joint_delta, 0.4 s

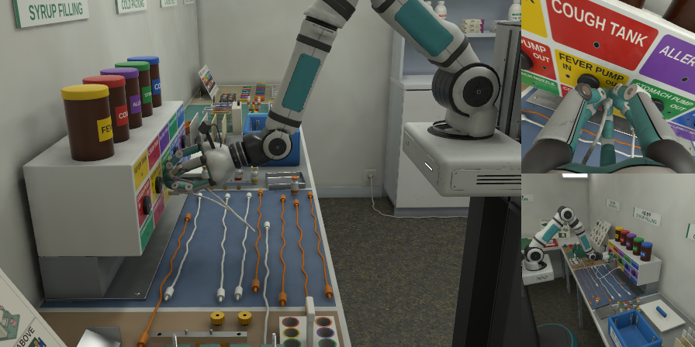R joints -7 38 120 0 -51 127, 725 83 980, 95 11 -30, -8 -82 -57, 8, tips 0 -11 145, 11 -3 145, 7 11 145, -8 10 146, -10 -5 145. Torso joints 697. Base. Camera 497 1192 1375, 2 -94 -33, -100 -2 -2

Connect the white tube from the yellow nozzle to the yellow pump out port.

R500505488501504501506t500518488i475508481m484477480r518477479l526510480 B500500500
